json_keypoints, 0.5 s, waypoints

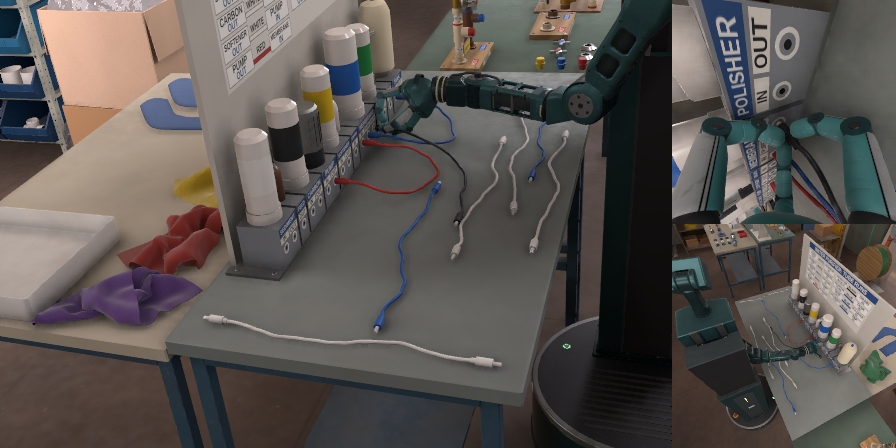R -8 -620 43, 30 -78 -55, 37 62 -69, 12, tips 0 -8 129, 15 8 136, -16 9 136. Base. Camera 1695 15 850, -79 -36 -50, -35 93 -12
{"arm": {"points": [-44.1, -525.8, 108.9, -14.4, -629.6, 54.2, -2.4, -609.6, 32.1], "thumb": [0.0, -8.4, 128.8], "index": [14.5, 8.4, 136.2], "middle": [-15.5, 9.0, 136.2]}, "base": [0.0, 0.0, 0.000]}

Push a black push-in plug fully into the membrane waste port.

{"arm": {"points": [-38.3, -506.8, 97.5, -15.8, -620.4, 59.1, 1.6, -597.5, 26.4], "thumb": [0.0, -20.0, 136.3], "index": [17.6, 10.1, 136.1], "middle": [-18.8, 10.5, 135.8]}, "base": [0.1, 0.0, 0.000]}
